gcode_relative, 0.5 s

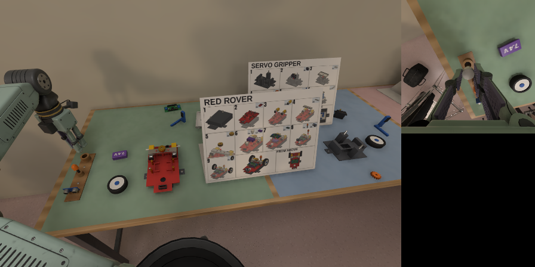R 718 377 95, 0 0 -100, -35 -94 0, 24. Base. Head -8 45. Camera 236 -11 573, 70 -10 -71, -14 -99 0

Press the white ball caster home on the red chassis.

G91 G1 X-4.7 Y-9.9 Z17.9 A2.5 B-3.3 C0.4 S12.8
